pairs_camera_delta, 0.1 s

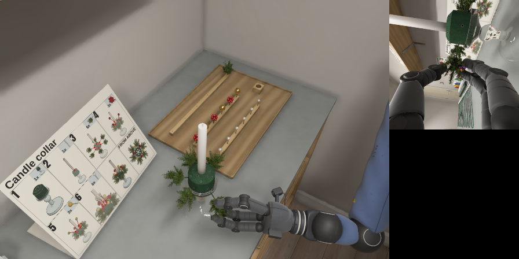R 68 203 825, -99 -16 6, -5 62 78, 32, tips 0 -27 177, 15 27 178, -15 27 178. Base. Camera 898, 0 -68 -73

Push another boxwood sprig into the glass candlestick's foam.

position x=-5 y=-5 z=+8 rotation rx=+0.2 ry=+0.2 rz=+0.1 grip=-15 thumb thumb_x=+0 thumb_y=+4 thumb_z=-1 index index_x=+0 index_y=-4 index_z=-1 middle middle_x=+0 middle_y=-3 middle_z=-1
